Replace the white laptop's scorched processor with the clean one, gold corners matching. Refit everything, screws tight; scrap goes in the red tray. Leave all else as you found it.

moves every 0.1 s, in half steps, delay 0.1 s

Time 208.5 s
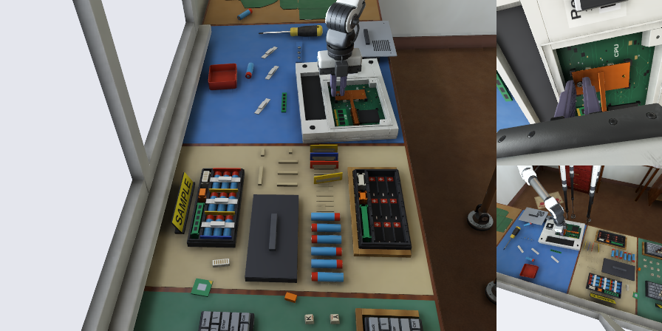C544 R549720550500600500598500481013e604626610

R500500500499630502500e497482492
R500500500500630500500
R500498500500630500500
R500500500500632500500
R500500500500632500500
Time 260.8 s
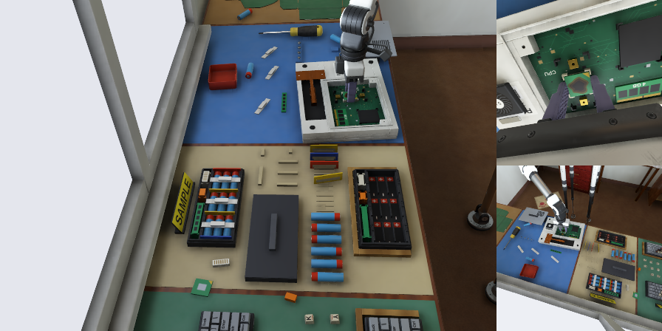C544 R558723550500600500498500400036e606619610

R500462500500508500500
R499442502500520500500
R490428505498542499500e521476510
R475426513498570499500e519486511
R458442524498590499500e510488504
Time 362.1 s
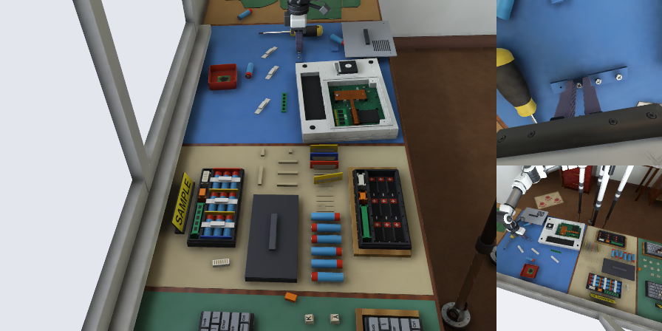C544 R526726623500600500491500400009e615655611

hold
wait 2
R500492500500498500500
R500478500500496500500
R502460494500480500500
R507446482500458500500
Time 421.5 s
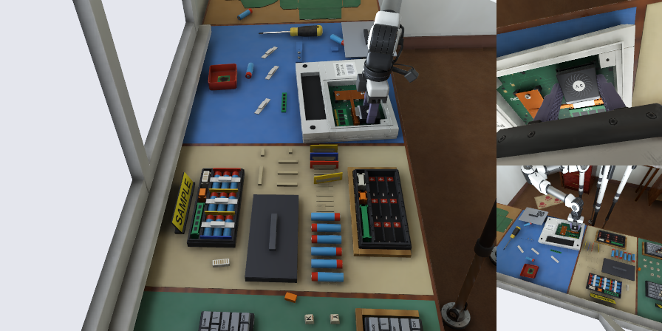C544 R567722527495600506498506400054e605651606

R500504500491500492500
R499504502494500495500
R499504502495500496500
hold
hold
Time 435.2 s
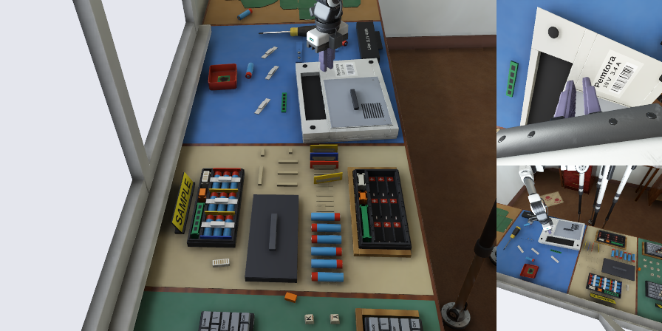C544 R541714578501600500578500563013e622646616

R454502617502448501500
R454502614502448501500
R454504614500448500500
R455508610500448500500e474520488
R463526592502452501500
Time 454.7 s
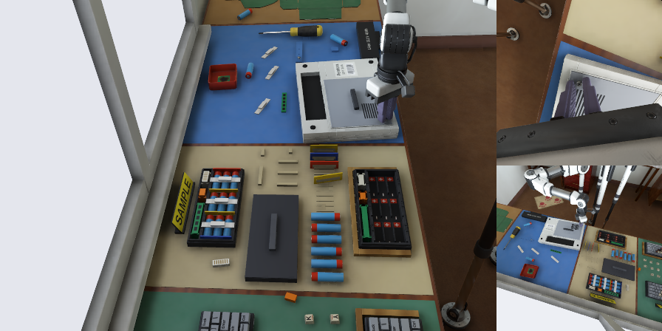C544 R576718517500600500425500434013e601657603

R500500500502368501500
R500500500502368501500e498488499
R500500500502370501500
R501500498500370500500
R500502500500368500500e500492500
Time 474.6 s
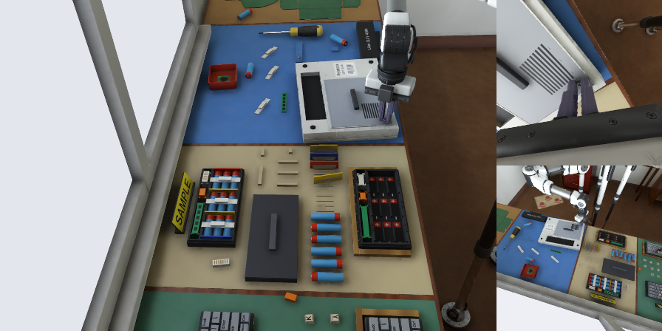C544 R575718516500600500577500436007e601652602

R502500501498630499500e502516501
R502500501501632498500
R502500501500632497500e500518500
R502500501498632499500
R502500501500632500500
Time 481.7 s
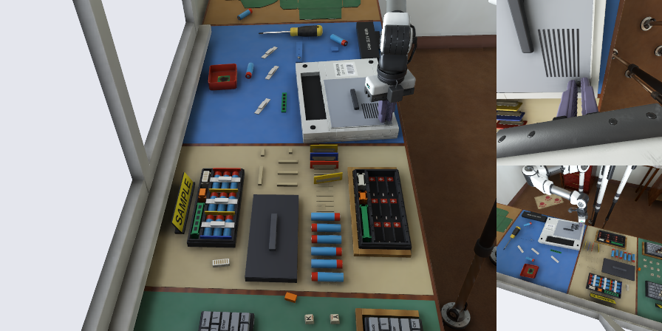C544 R576718517500600500600500499008e600652602

R500500500497632500500
R500502500498632499500
R500500500500632500500
R500500500500634500500
R500502500500632500500
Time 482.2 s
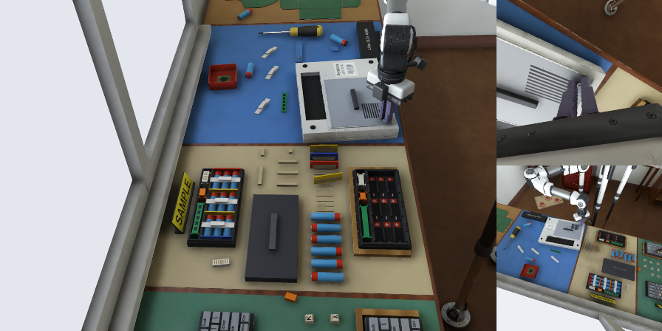C544 R576718517500600500542500409008e601656602

R499502502500632500500e503528500
R499502502500632500500
R499502502500634500500
R499502502500634500500
R500500503500632500500
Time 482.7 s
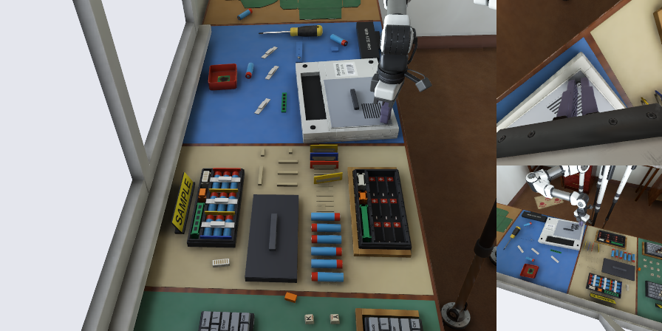C544 R575719516500600500436500423008e602662602

R502500501498632499500
R502502501498628499500
R502502501498592499500
R502500501501544498500
hold
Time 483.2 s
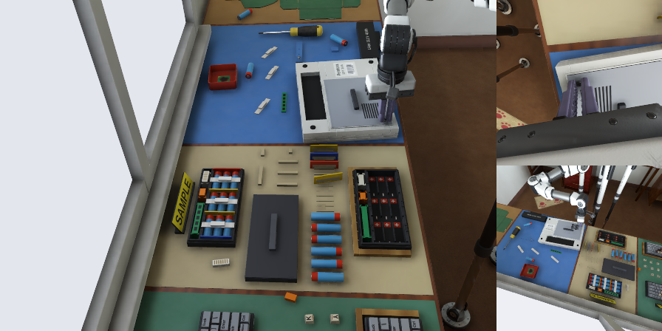C544 R575719517500600500400500498008e603667602

hold
R500500500500500500510
R500500500500500500505
hold
hold
R500500500500496500500
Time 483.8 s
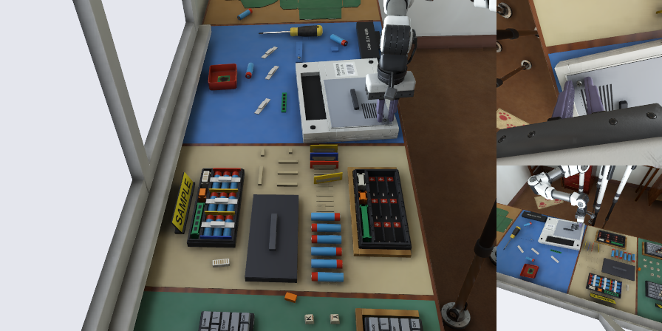C544 R576719517500600500400500499013e602666602

R500500500500464500500e502502501
R500500500500424500500
R500500500500396500500
R500500500500388500500
R501500498500388500500
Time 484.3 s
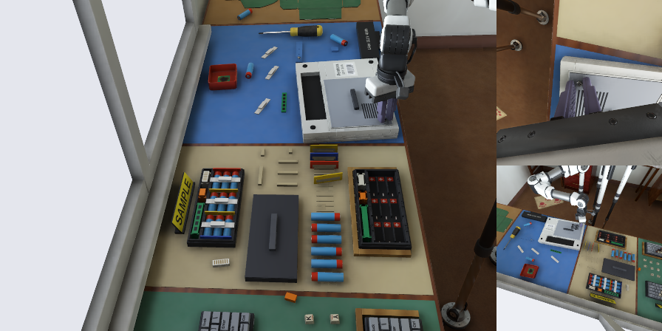C544 R576719517500600500414500449013e602663602

R501500498500390500500e497482500
R500500500500422500500
R500500500500462500500
hold
R500500500
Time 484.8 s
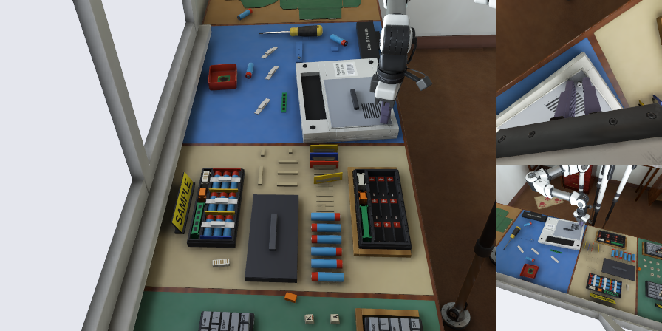C544 R576719517501600500462500408013e602661602

hold
R500500500500502500487
hold
hold
hold
hold
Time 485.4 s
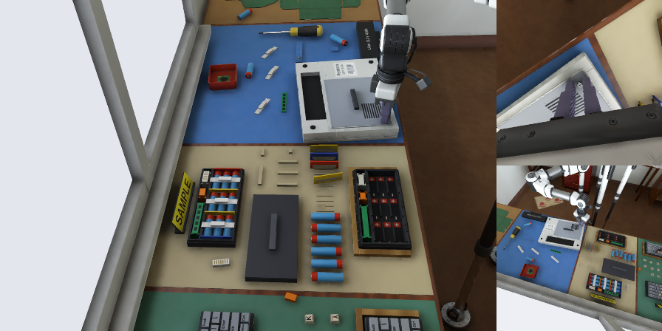C544 R576719516500600500461500408010e602661602

hold
R499500502500516500500
R499500502500556500500
R499500502500594500500
R502500501500614500500
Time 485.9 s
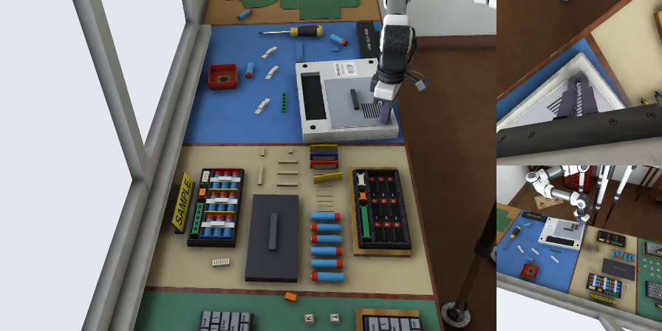C544 R575719516500600500441500419008e602662602

R502500501500616500500
R502500501500616500500e503528497
R500500500500600500500
R500500500500560500500
hold
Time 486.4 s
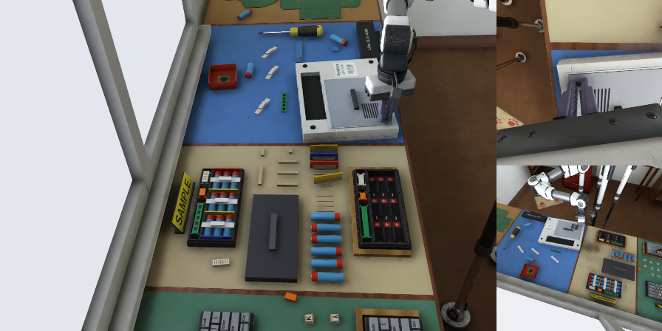C544 R575719516500600500400500497008e603667602

hold
R500500500500500500510
R500500500500500500505
hold
hold
hold
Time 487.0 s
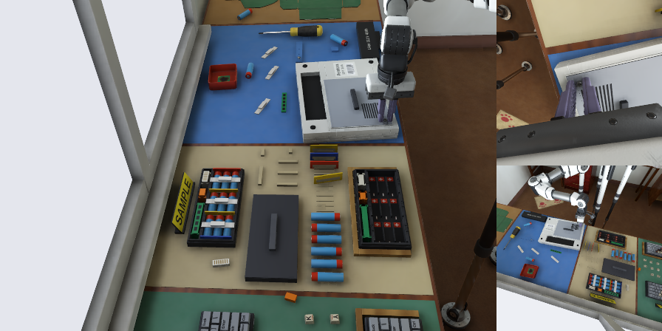C544 R575719516500600500400500501013e603667602

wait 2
R495486509500496500500
R488470524500492500500
R471470555500480500500
R455484583500468500500
R443498602501458498500
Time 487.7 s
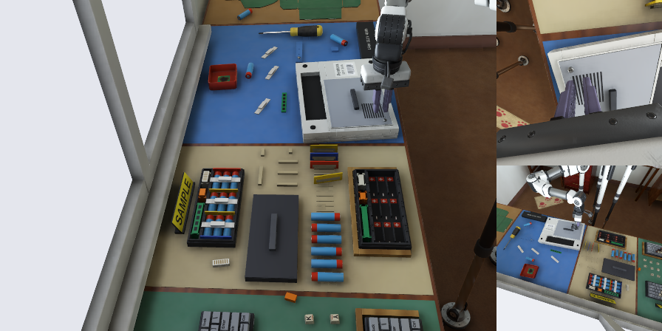C544 R570714526500600500401500488013e608663607

R442500606501452498500
R442500606500450500500e552490532
R442500606500450500500e546492526
R442502606500450500500e537492519
R444500605502450501500e528488514
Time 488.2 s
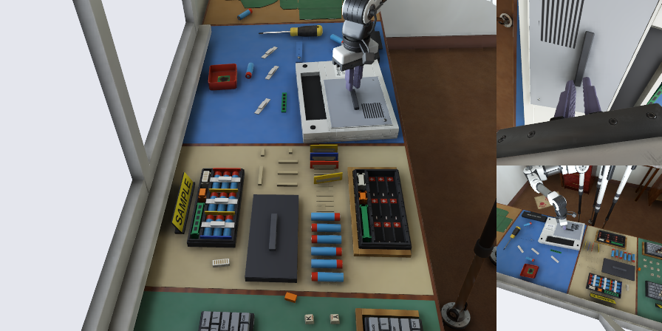C544 R556714552501600500414500449013e620660614

R444502605502450501500
R444502605502450501500
R442502606502450501500
R444500605500450500500
R444500605500450500500
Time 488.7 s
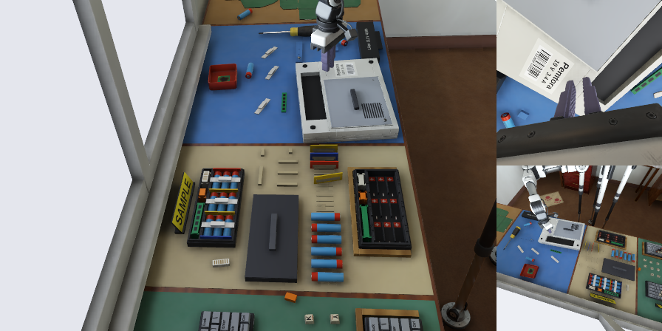C544 R542714579500600500442500418013e623657616

R444500605500448500500e484496494
R442504603502448501500
R443508602502450501500
R452520586502456501500
R466540563500464500500
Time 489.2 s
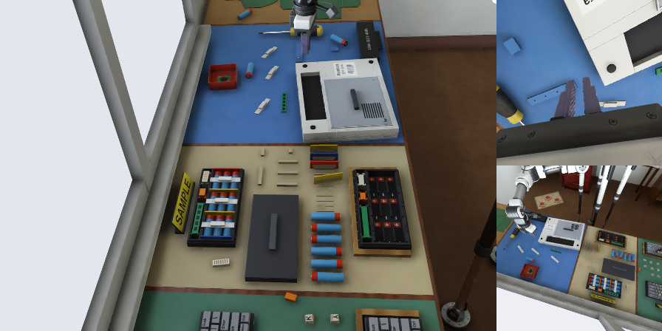C544 R528715604500600500481500402013e617656613

R480548533500476500500
R491542513
R497524500
R500510500502500501500
hold
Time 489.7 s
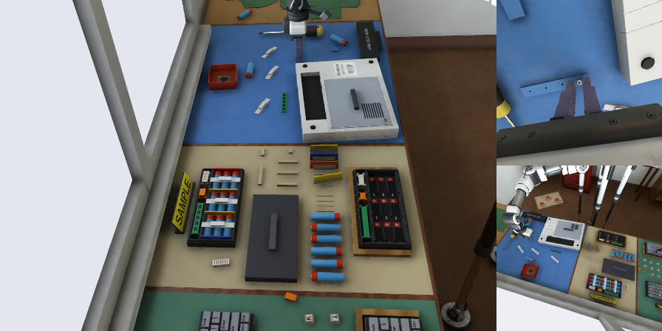C544 R525723608500600500491500400013e615660612

hold
hold
R500506497
R500514497
hold
hold
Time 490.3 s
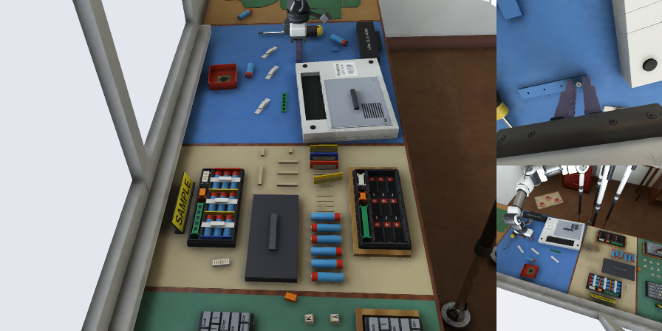C544 R525725608500600500491500400013e615661612

hold
R500500500500500500487
hold
hold
hold
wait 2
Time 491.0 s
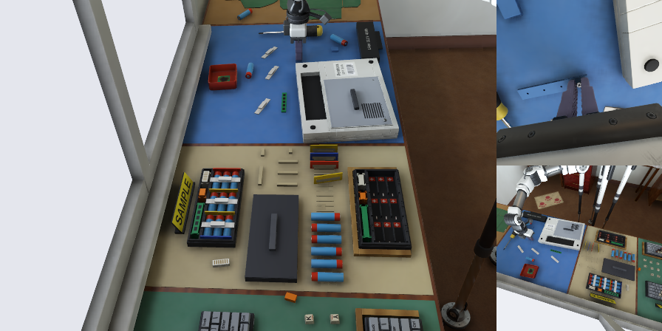C544 R525725608500600500491500400008e615661612

R500498500
R500490500500498500500
R501476498500494500500
R505458494500476500500
R513448488500454500500
R527454475500428500500
R539466467500412500500
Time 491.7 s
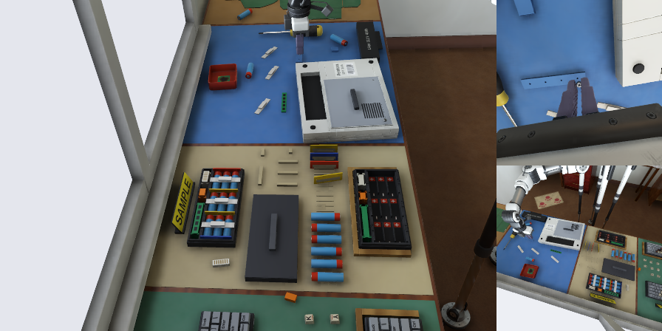C544 R527717606500600500513501401008e617655613

R545482460498402499500
R548492457498400499500e538502517
R549498455498400499500
R549500455500400500500
R548500457500402500500
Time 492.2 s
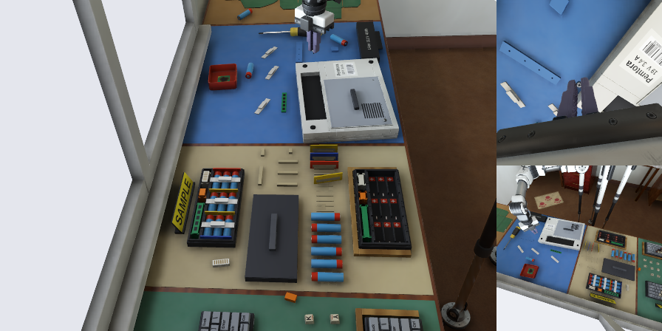C544 R539714596500600500583500444008e627654618

R548500457500402500500
R548498457498400499500
R549498455498400499500
R548500454498400499500e526502507
R546500456500400500500e523504507
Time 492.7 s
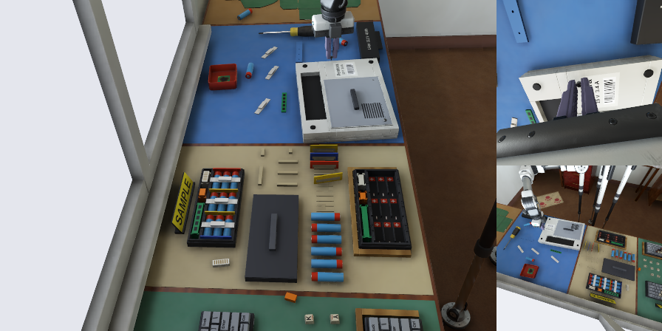C544 R551714585500600500597500525008e634653620

R546500456500400500500
R549502455500402500500
R548496457500402500500
R549500455501400498500
R549500455501400498500e516498503
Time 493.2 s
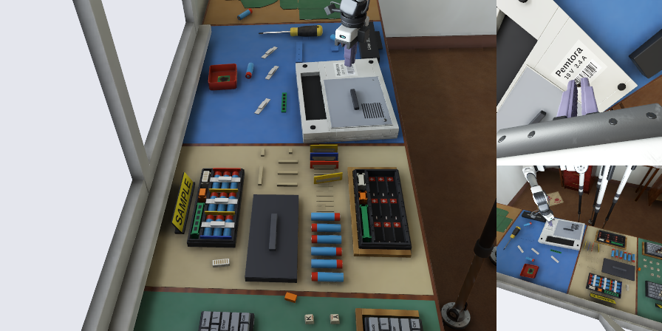C544 R563714574499600500544500590008e639652622

R548500457500400500500e516500503
R547502458500402500500
R543508463501406498500
R529504472501422498500
R516508485500444500500
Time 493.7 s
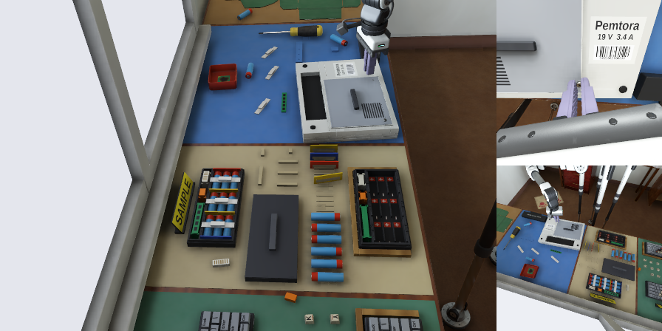C544 R575715564500600501463499593008e642651622

R505506494500470500500
hold
hold
R500500500
hold
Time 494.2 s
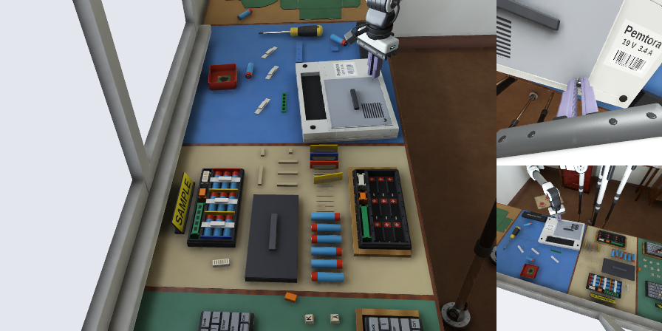C544 R576716562500600501446500584008e642651622

hold
R501500498
R501502496
R498506496
R497508497
R499506502
R502504501
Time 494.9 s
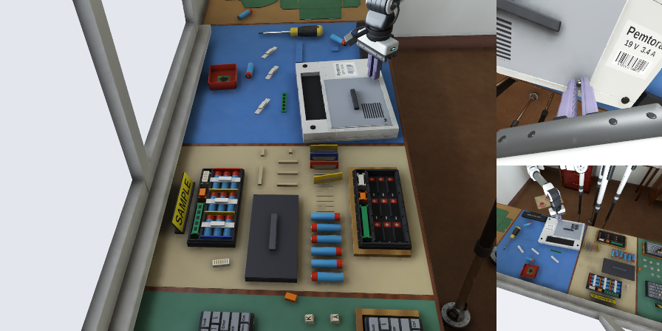C544 R576717562500600500446500584008e641652622

R502506501e503512500
R500508500
hold
hold
hold
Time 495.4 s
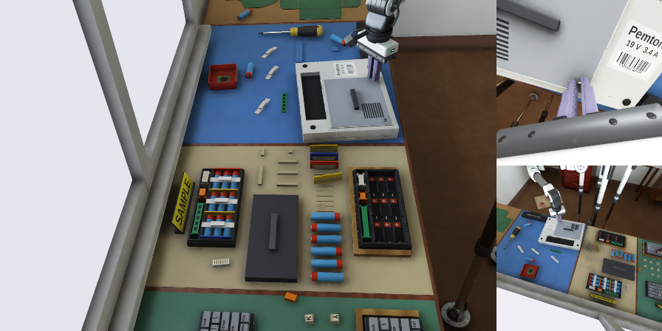C544 R576718562500600500446500584008e642653622

hold
hold
R500498500500508500500
R500498500500548500500
R500498500500596500500
R500498500499624502500
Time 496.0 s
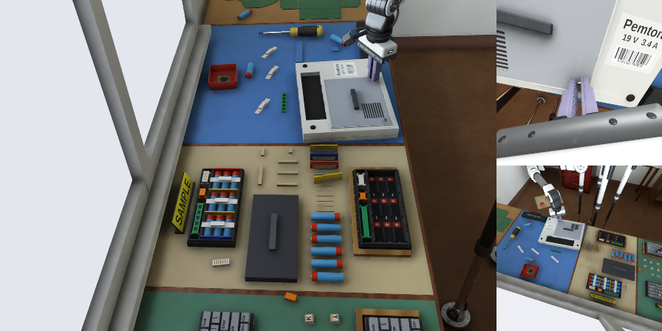C544 R576718562500600500475500597008e642654622

R500498500499630502500e506520500
R502498501497630500500
R502498501497630500500
R500498500498630499500
R500500500500630500500
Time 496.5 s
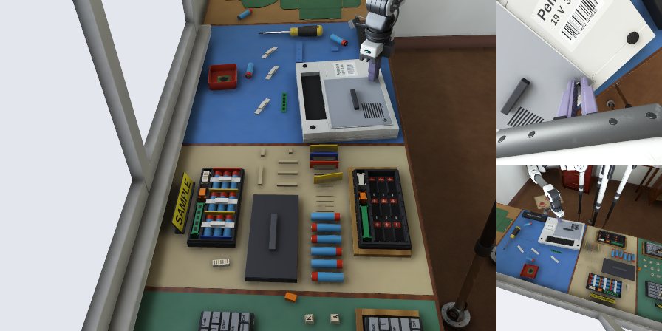C544 R576718562500600500576500565008e642658622

R500500500500630500500e501524498
R500500500499630502500
R500500500499630502500
R500500500499630502500
R500500500499630502500
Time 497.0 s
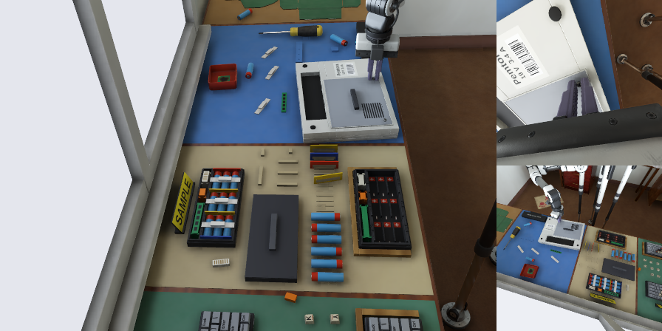C544 R576718562500600500592500461008e643664621

R500500500499632502500e503528497
R500500500500632500500
R500500500498630499500
R500500500497630500500e501500498
R500500500499630502500e502492501
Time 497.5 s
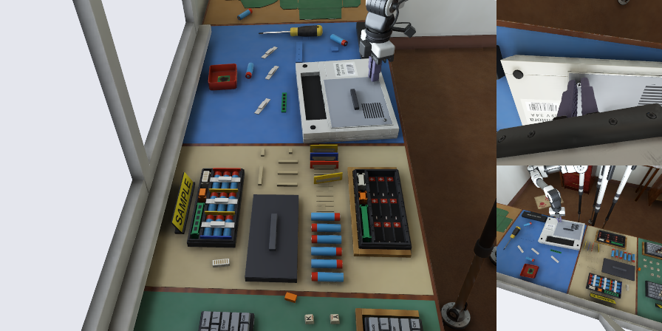C544 R576718562500600500505500400008e643668621

R500500500500630500500
R502500501500630500500
R500500500500630500500e500496500
R500500500500630500500e500486503
R502500501498630499500
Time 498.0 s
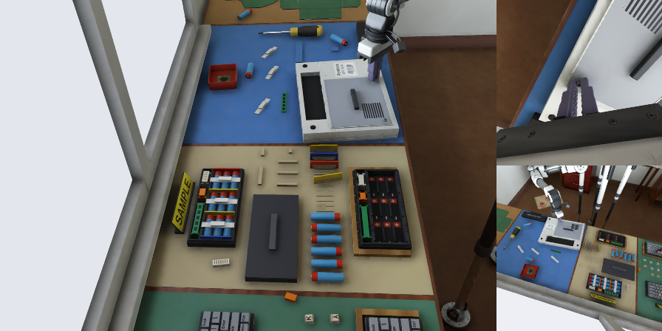C544 R576718562500600500413500451008e643667621

R502500501497632500500
R502500501498632499500
R502500501500622500500
R502500501500580500500
R502500501500534500500
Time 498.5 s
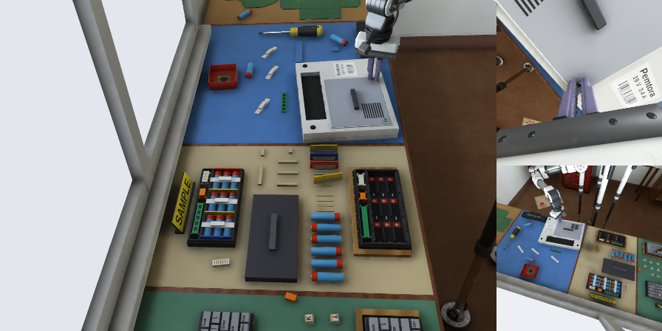C544 R576718562499600500412500547008e643672620

hold
hold
R502500501501500498510
R502500501501500498505
hold
hold
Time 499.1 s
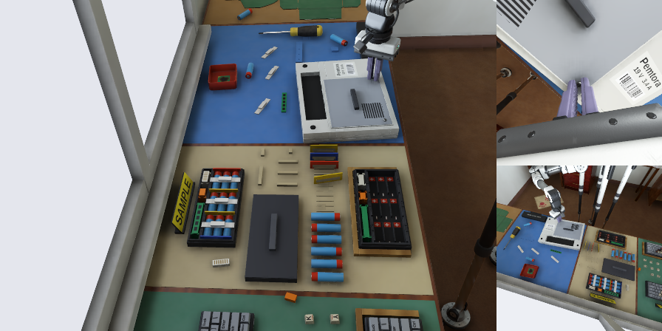C544 R576718562500600500414500551010e643672619

R500500500500490500500
R500500500500450500500
R500500500500404500500e499482504
R500498500500376500500
R500500500500370500500
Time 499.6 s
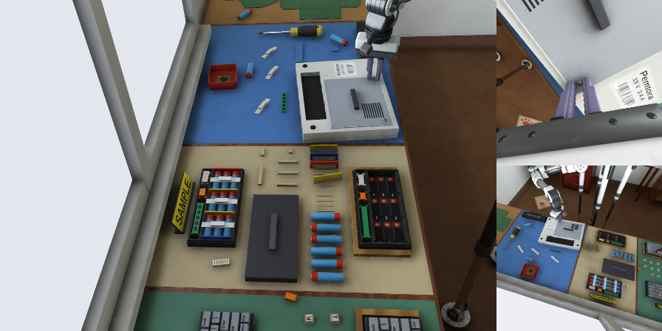C544 R576718562500600500401500511013e643669620

R500500500502368501500e498472506
R500500500502368501500
R500500500500368500500
R500498500501368498500e497478503
R500500500501370498500
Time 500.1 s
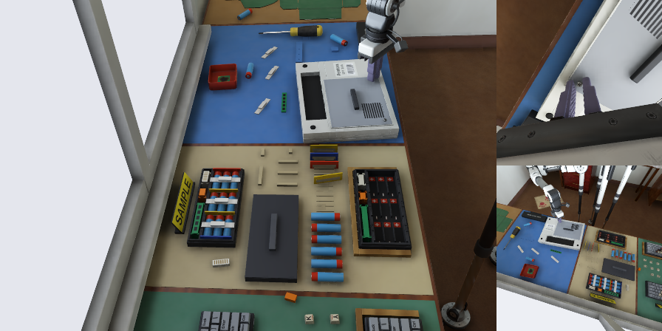C544 R576718562500600500448500415013e643662622

R498500499502370501500
R500500500500370500500
R500500500500368500500e500482503
R500500500500368500500
R500500500500368500500
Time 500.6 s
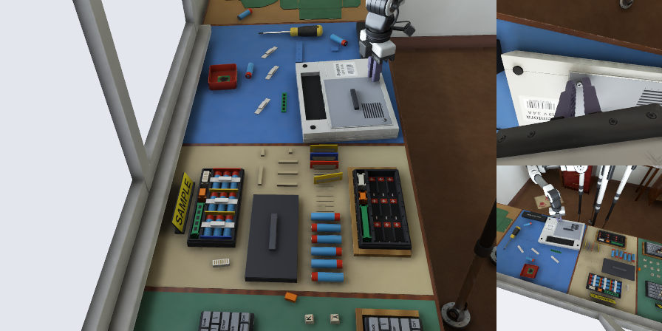C544 R576718562500600500554500416013e642657622

R500498500502368501500
R500500500502370501500e500488500
R500500500501370498500
R500500500501370498500
R500500500500368500500e500486500
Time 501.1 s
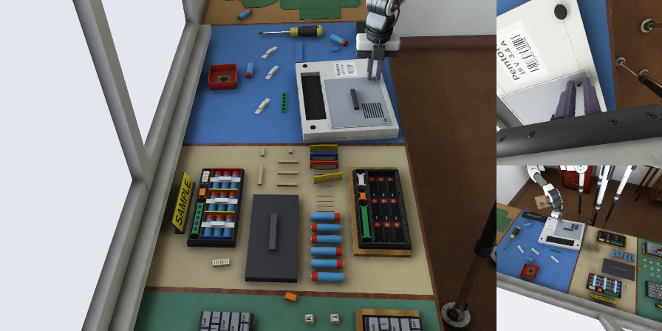C544 R576718562500600500599500512013e641653622

R500500500500368500500
R500500500500368500500
R498500499503368500500e497488500
R500500500503370500500
R500500500501370498500e497492500
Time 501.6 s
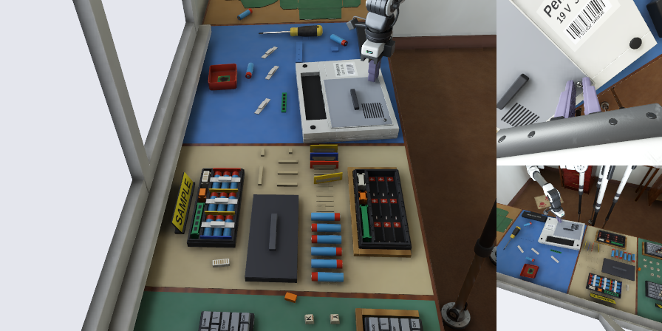C544 R576718562500600500531500595013e641649622

R500504500501370498500
R498500499500376500500
R500498500500418500500
R502498501500464500500
hold
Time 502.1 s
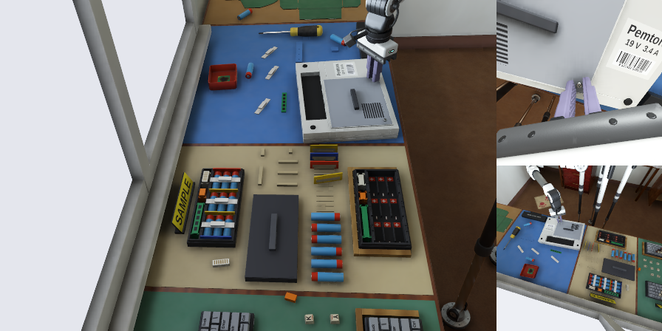C544 R576718562500600500444500583013e641647622

R500500500
hold
R500500500500502500487
R500500500
hold
hold
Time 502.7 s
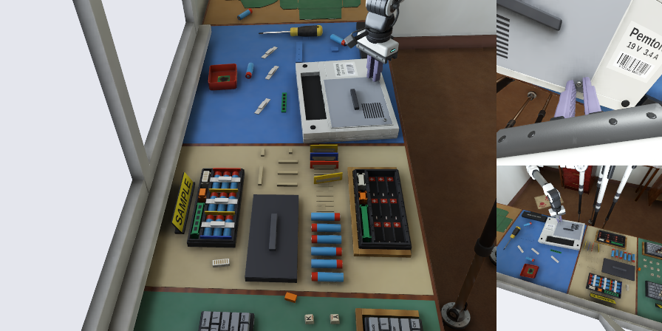C544 R576718562500600500444500583009e641647622

hold
hold
R500500500500526500500
R500500500500574500500
R500500500500614500500
R500500500499628502500
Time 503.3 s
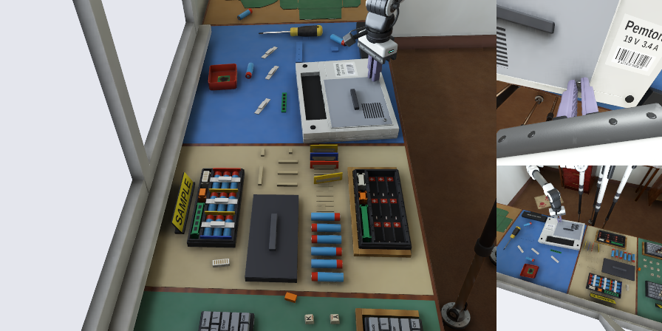C544 R576718562500600500472500596008e641647622

R500500500499630502500
R500500500499632502500
R500500500498632499500
R500500500497632500500e503530500
R500500500497630500500
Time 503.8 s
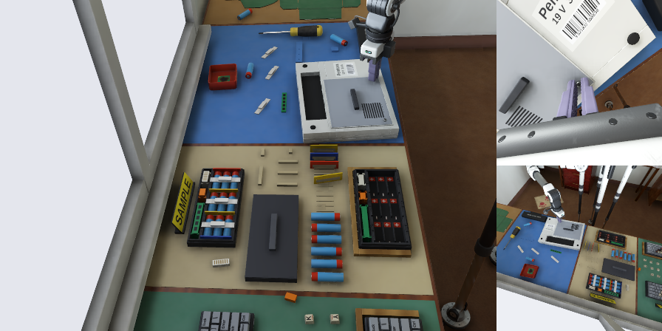C544 R576718562500600500574500567008e641651622

R500500500499630502500e506528500
R500500500500632500500
R500500500500632500500
R500500500500632500500e504524498
R500500500499630502500
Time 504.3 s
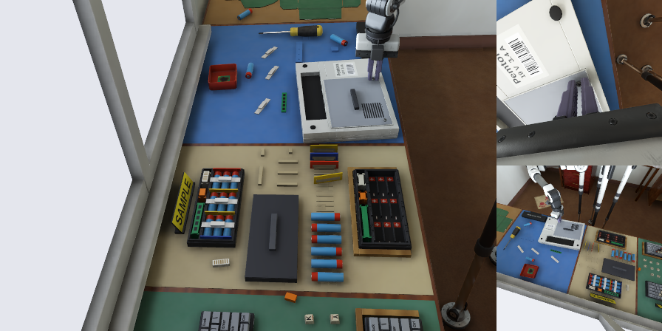C544 R576718562500600500592500462008e642657622

R502500501499632502500
R502500501497632500500
R502500501498632499500
R502500501498630499500
R502500501500630500500
